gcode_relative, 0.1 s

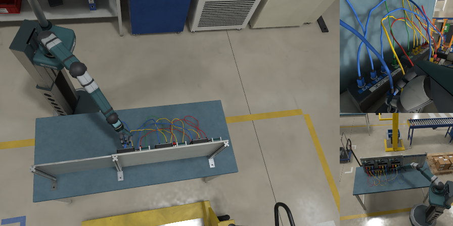R 663 -472 1078, 7 -79 -61, 87 35 -35, 0, tips 19 36 124, 16 58 125, 7 45 63. Base. Camera 863 -882 2802, 3 38 -92, 98 19 11

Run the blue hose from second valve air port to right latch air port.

G91 G1 X-0.3 Y-0.5 Z0.1 A0.0 B0.0 C0.0 S0.0
